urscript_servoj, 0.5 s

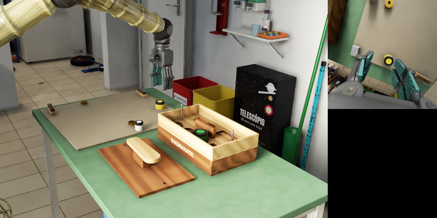R joints 125 12 30 71 -35 -66 10, 912 -134 133, -2 -1 -100, -28 96 -1, 57. Torso joints 526. Camera 291 -1533 633, 38 85 -37, 91 -41 0
servoj([2.1855, 0.2069, 0.5275, 1.2433, -0.6095, -1.1459, 0.1741])
rq_move(125)
set_torso([0.526])

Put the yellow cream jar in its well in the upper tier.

servoj([2.1258, 0.1590, 0.5304, 1.2292, -0.6099, -1.0883, 0.2131])
